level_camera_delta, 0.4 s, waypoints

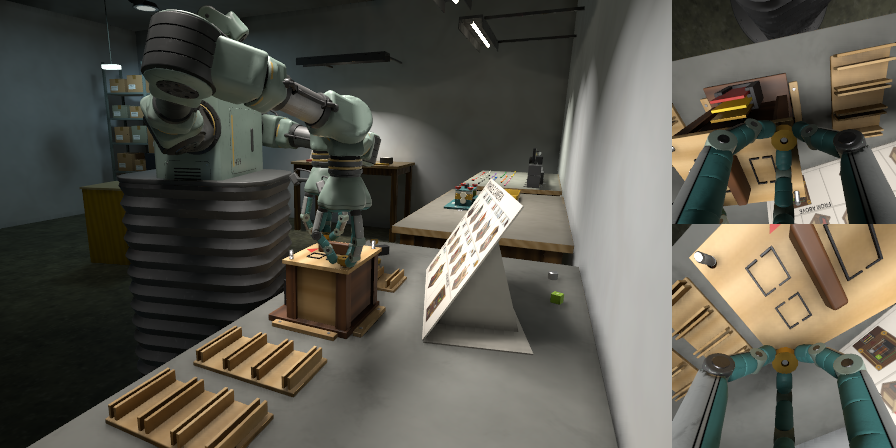R 16 229 752, 0 100 1, 100 0 -2, 23, tips 0 -18 147, 18 11 147, -17 10 146. L -22 229 934, 1 100 0, 12 0 99, 22, tips 0 18 146, 17 -9 147, -17 -11 147. Base. Camera 387, 0 22 98, 100 -1 0

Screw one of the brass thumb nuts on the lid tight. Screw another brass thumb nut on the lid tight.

R500501500500591501485t500508496i488492494m510494495 L500500500500589500485t500491496i487507493m512508493 B500500500
